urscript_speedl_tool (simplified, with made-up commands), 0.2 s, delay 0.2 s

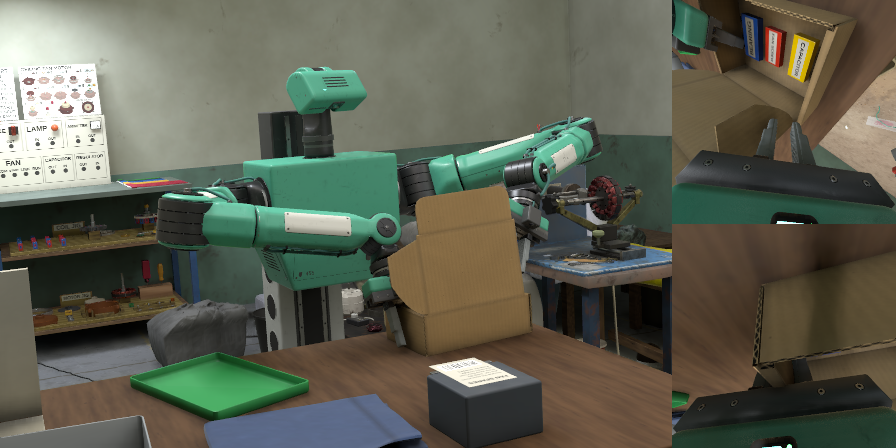R 105 452 1599, 19 88 -43, 93 -2 36, 20. L 321 341 1673, -26 75 -60, 80 52 31, 19. Base. Camera 472, -1 14 99, 100 6 0

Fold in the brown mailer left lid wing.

right: speedl(in_tool([0.000, 0.000, 0.000, 0.00, 0.00, 0.00]), a=5)
right: rq_move(209)
left: speedl(in_tool([-0.059, -0.048, 0.071, -0.41, -0.52, 0.32]), a=5)
left: rq_move(210)
set_base([0.000, 0.000, 0.00])
